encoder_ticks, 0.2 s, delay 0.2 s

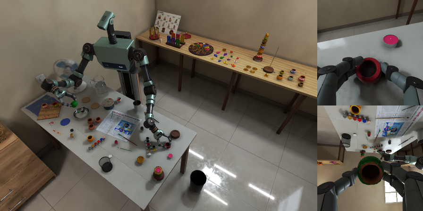R joints 38 21 90 79 -101 -146, 586 -166 342, 16 84 -53, -99 16 -5, 37, tips 0 -27 146, 12 26 146, -12 27 147. L joints 21 21 56 -35 -54 155, 586 597 24, 35 74 -57, 84 -52 -16, 37, tips 0 28 145, 12 -20 145, -12 -33 147. Torso joints 725. Base. Camera 1410 788 1377, -66 -20 -72, -25 97 -3
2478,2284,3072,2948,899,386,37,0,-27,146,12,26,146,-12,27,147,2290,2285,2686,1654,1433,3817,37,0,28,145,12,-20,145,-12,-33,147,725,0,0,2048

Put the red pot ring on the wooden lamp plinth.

2477,2284,3073,2948,899,387,22,0,-13,142,12,15,144,-12,15,143,2280,2290,2718,1670,1415,3802,24,0,24,144,12,-23,146,-12,-23,145,725,0,0,2048
